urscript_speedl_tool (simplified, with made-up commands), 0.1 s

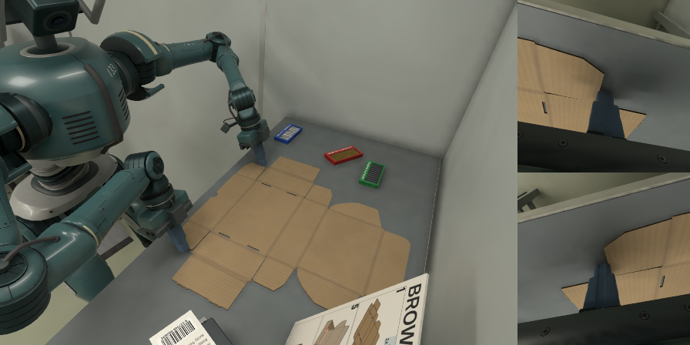R -161 580 480, 29 94 -17, 48 1 88, 0. L 27 579 822, 31 94 -14, 47 -2 88, 0. Base. Camera 596, 2 60 80, 100 -3 0

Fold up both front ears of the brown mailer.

right: speedl(in_tool([-0.034, 0.015, -0.082, 0.00, 0.00, 0.00]), a=5)
right: rq_move(255)
left: speedl(in_tool([-0.023, -0.020, -0.083, 0.00, 0.00, 0.00]), a=5)
left: rq_move(255)
set_base([0.000, 0.000, 0.00])
